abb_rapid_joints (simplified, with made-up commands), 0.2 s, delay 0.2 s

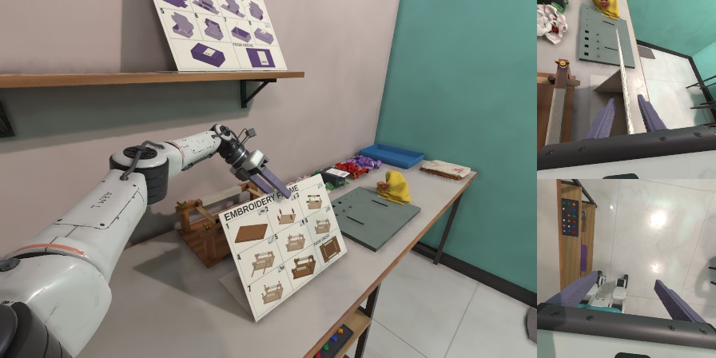R joints 135 32 -106 93 -52 97 -122, 416 -145 416, 0 0 -100, 0 -100 0, 128. L joints 96 60 -108 30 -35 72 -30, 616 562 251, 56 -42 -72, -1 -87 50, 50. Torso joints 391. Base. Head 49 24. Camera 131 69 614, 60 69 -41, 75 -66 0
T_ROB_R: MoveAbsJ [134.8,32.0,-105.9,93.4,-52.4,97.4,-121.5], v10, fine, tool0;
T_ROB_R: g_MoveTo 128.0;
T_ROB_L: MoveAbsJ [96.4,59.6,-107.7,29.8,-35.2,71.9,-30.2], v10, fine, tool0;
T_ROB_L: g_MoveTo 49.8;
Set_torso [390.9];
Set_base [0.0,0.0,0.0];
Set_head [48.7,24.1];

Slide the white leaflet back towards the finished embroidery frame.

T_ROB_L: MoveAbsJ [100.5,62.9,-108.2,32.6,-37.8,74.0,-28.9], v150, fine, tool0;
Set_base [0.2,0.0,0.0];
